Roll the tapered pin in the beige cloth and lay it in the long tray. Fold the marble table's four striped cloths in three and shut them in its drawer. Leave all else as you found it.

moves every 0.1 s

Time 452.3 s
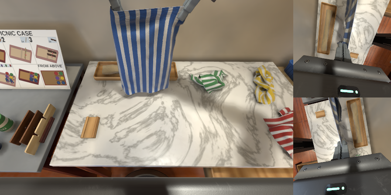C554 R524545358453588506500493600002e600497309 L481544358526596507500507400002e420484305 E500554

R501500525504501501500 L498500525503500500500
R501500524504500500500 L499500524503500500500
R502500523503500500500 L499500523503500500500
R502501522503500500500 L498501521503500500500
R501506514 L498505513
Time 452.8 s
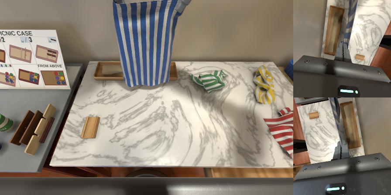C554 R524544370453587511500487599002e594497312 L481544370526596512500512401002e428485308 E500554

R501511505 L498510505502500500500
R501515498501501500500 L498515497
R501517494 L498516493
R501518491 L498517491
R501517491 L498517491
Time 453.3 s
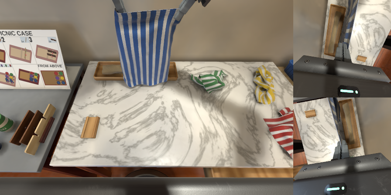C554 R524552369453587513500486599002e598501313 L481550370526596514500514401002e423489310 E500554

R501517489499500501500 L498518489499500500500
R501518487498500501500 L498517487498500500500
R501519484497500500500 L498518484497500500500
R500519482497500500500 L498519482496501500500
R500519480497500500500 L498519480497501500500
